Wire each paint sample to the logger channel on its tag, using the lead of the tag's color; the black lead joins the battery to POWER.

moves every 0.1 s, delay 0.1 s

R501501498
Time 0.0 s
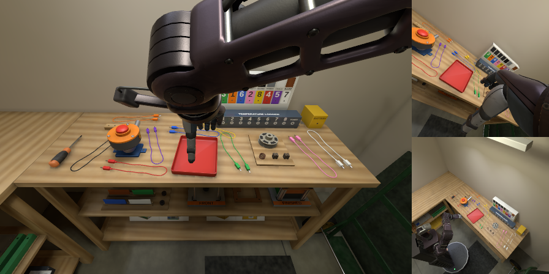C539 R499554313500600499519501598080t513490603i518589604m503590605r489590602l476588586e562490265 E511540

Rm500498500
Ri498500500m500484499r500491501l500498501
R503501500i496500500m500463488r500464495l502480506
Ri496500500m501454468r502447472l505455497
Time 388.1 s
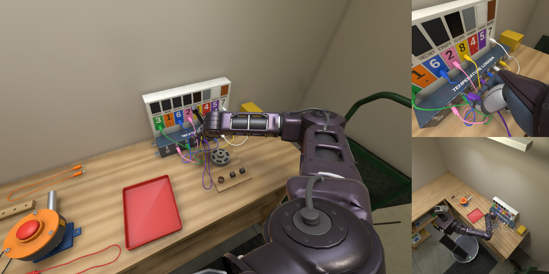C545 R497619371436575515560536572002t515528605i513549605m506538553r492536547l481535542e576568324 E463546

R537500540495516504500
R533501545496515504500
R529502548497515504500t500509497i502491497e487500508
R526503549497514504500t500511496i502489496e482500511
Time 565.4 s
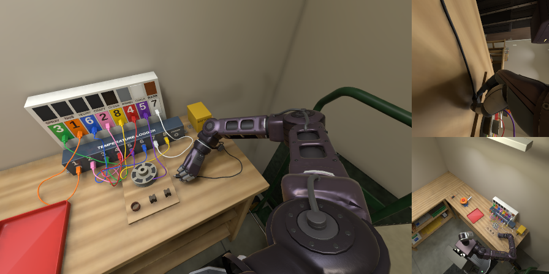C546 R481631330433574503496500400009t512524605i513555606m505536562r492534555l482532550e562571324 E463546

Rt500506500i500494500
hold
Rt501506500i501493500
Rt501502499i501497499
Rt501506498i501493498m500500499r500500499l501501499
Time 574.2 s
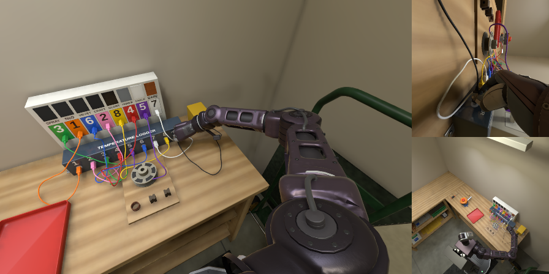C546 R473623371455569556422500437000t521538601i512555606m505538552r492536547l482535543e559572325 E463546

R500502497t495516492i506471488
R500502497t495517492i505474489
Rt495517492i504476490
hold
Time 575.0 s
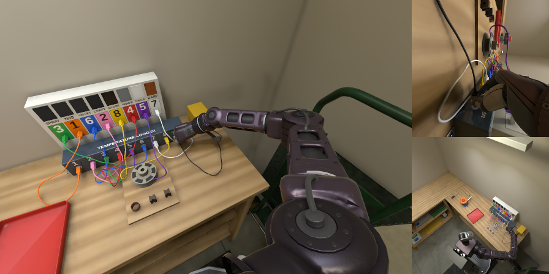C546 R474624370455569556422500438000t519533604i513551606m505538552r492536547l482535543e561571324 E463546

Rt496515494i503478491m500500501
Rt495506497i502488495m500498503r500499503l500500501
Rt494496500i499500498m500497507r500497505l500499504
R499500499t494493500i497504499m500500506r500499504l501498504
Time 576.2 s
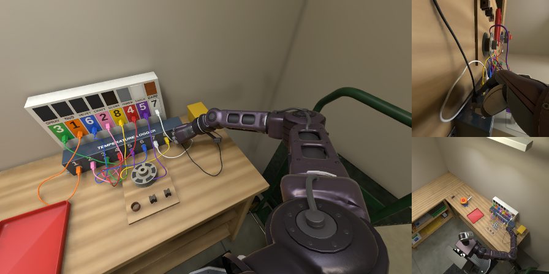C546 R474624369457570558420500440009t513524604i513555606m505536562r492534555l481534549e562571324 E463546

R502501491500507500500
hold
R500501498500501500500
hold
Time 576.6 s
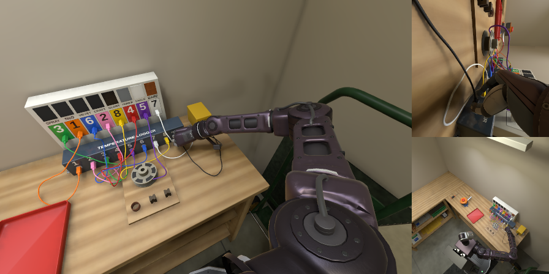C546 R475625366463570562414500449009t513524604i513555605m506537562r492534556l482533550e564566325 E463546

hold
R501502499t500504500i500495500
R502503500
Rt500504500i501495500
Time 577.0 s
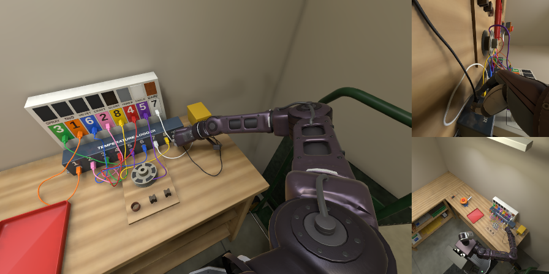C546 R475625366463570562414500449008t513525604i513554605m506537562r492534556l482533550e564566324 E463546

Rt500504500i501495500
Ri501495500
Rt500504500i501494500
Rt500504500i500499499
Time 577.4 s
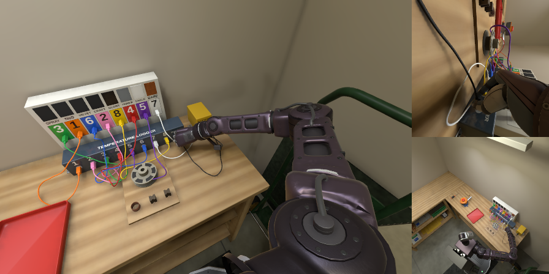C546 R476625366463570562414500449000t513530604i514548606m505537562r492534556l482533550e564567324 E463546

Rt500501500i500497499
Rt500507497i501490496m500500499r500500499l500500499
Rt501513495i503483494m500500497r500500497l500500498
Rt502517493i504480492
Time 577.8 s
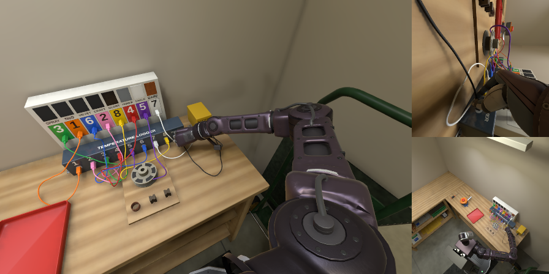C546 R476625366463570562414500449000t513531604i514546606m505537562r492534556l482533550e564567324 E463546

Rm500500497l501500498
Rt502517493m500500497r500500498l501500498
Rt502518493i504481491r500500498
Rm500500497r500500498l500500498
R498500502
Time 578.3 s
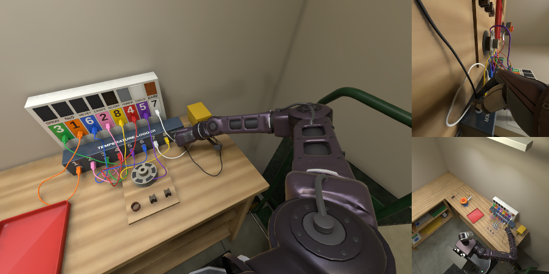C546 R476625366463570562414500449000t513531604i514544606m506537557r492534552l483533547e564567324 E463546

R497500505m500500498r500500498l500500498
R496499508m500500498r500500498
R495499510
R494499512m500501498r500501498l500501499
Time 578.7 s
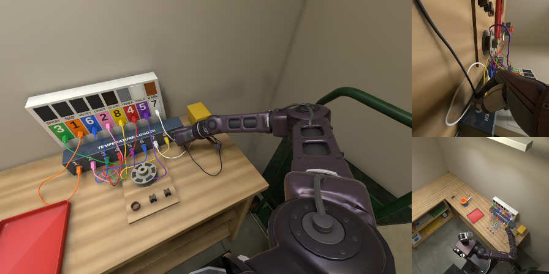C546 R475625368463570561414500449000t514531604i514544605m506537554r492534549l482533545e563567325 E463546

R493500513
R494501512
hold
hold
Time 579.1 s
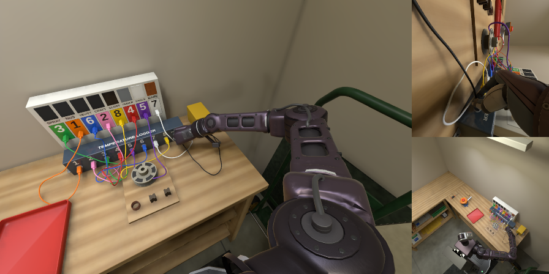C546 R474625369463570561414500448000t514531604i514544605m506538553r492535548l482534544e561568326 E463546

Rr499501499l500501499
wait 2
R495501512
R494501513
R494500514
R494500516
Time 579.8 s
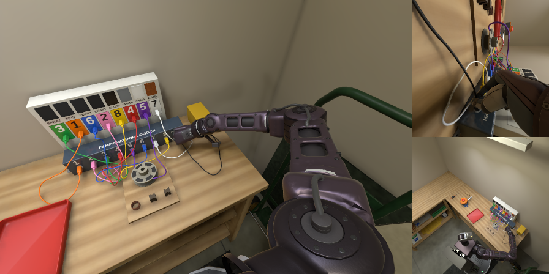C545 R474625369463571560415500448000t515531604i514544605m506538553r491535547l482535543e561568327 E463546

hold
hold
R495501515
hold
hold
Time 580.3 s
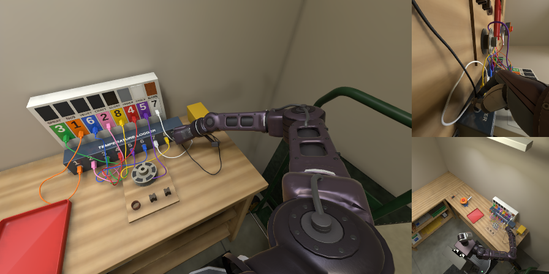C545 R473625370463571560415499448000t516532604i514545606m506538553r491535547l482535543e560569327 E463546

R497501509
R498500503
R499501501
R500501499
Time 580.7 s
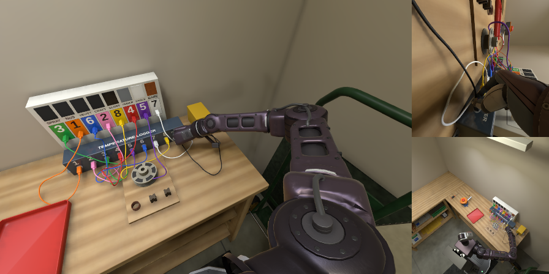C546 R474625368463570561414500449000t515531604i514545606m506538553r491535547l482535543e562568326 E463546

hold
hold
Rr500501500
Rt500511496i502488495m500500502r500500501l500500501
Rt499499499i500502499m500499504r500499505l500499503
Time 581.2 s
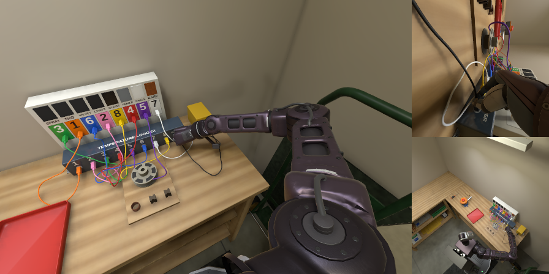C546 R474625367463570561414500449000t514531604i514545606m506538553r491536547l482535543e563567325 E463546

Rt498491500i499511499m500500507l501497505
Rt498490500i499512499m500499507r500499506l501498505
Rt498491501i499511500
Rt500496501i500504501m500499503r500499503l500500502
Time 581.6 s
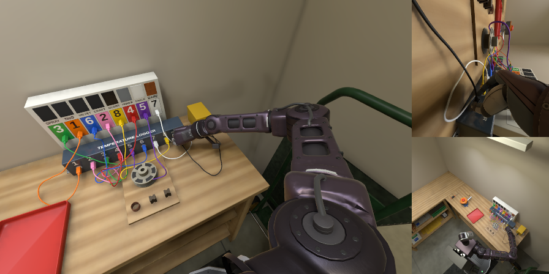C546 R474625368463570562414500449010t513523604i513555605m506537561r491534553l482532548e563567325 E463546

Rt500499500
Ri500499500r500500501
Rt500501500
R500499498
R504490491
R509480484
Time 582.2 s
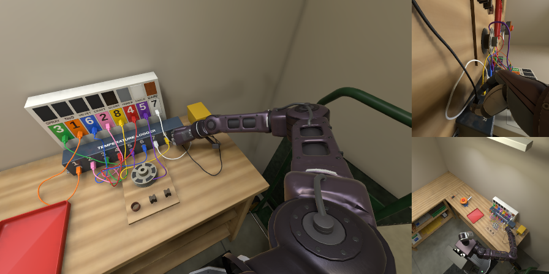C546 R474624367463570562414500449012t512521605i513557605m506536562r491534556l482532550e563567325 E463546

R511468481e520473494
R510458480e523471491
R507451481
R506449482
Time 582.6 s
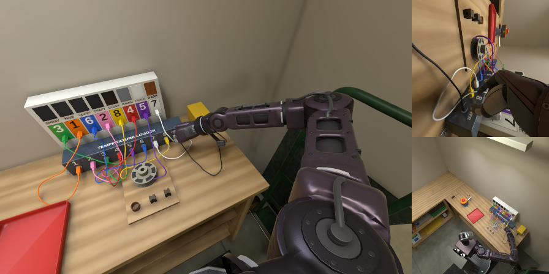C546 R478612361463569562414500449012t513522605i513557605m506536562r491534556l482532550e570557322 E463546

R506447483
R506448483
R505455485
R503466489
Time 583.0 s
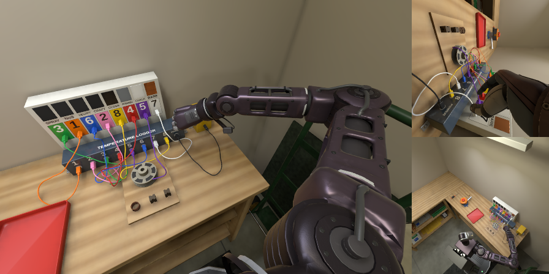C546 R481590354463569562414500449012t512522605i513557605m506536562r491534556l482532550e578551317 E463546

R501482494
R500494497
hold
hold
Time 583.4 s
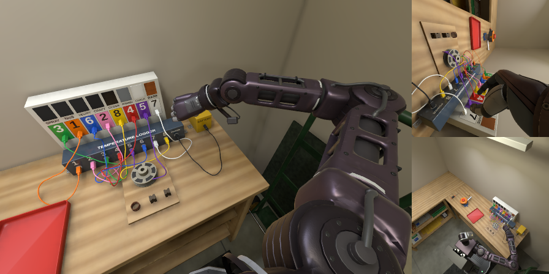C546 R483580351463570562414500449012t512522605i513557605m506536562r491534556l482532550e580550316 E463546

hold
hold
hold
hold
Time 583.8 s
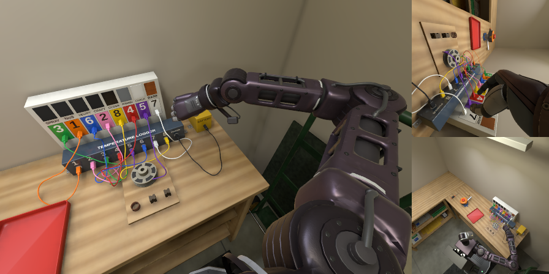C546 R483580351463570562414500449012t512522605i513557605m506536562r491534556l482532550e580550316 E463546

hold
hold
hold
